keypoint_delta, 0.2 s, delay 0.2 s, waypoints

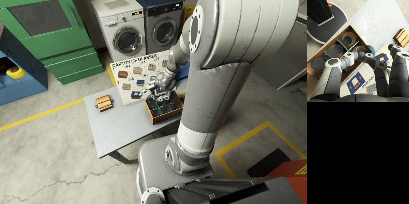R 22 609 413, -34 91 -22, -89 -24 38, 0, tips 0 -10 175, 30 95 176, 0 10 178, -30 95 176. Base. Camera 773, 0 84 54, 100 0 0

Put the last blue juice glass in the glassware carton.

R501549501499499499499499499t500517491i500500500m500472485r500500500
